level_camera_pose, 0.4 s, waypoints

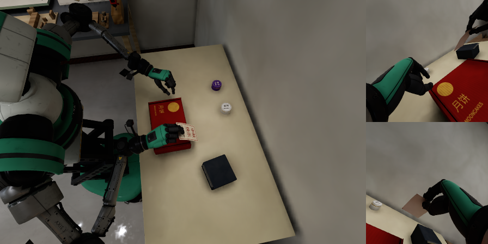R -7 645 273, 85 48 23, 46 -88 12, 0, tips 16 41 123, 24 52 125, 6 51 125, -10 42 56, -22 42 51. L -57 712 510, 44 81 -38, -84 52 14, 5, tips 15 -32 125, 15 -61 125, 6 -43 74, -10 -40 66, -21 -39 59. Base. Camera 854, 1 90 44, 100 -1 0
R498661318585548523546412512000t500500500i500500500m500500500r500500500l500500500 L486678378544581462416552514005t500500500i500500500m500500500r500500500l500500500 B500500500

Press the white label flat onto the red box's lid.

R478666344583553518552415512000t501510496i498495498m499494497r500499501
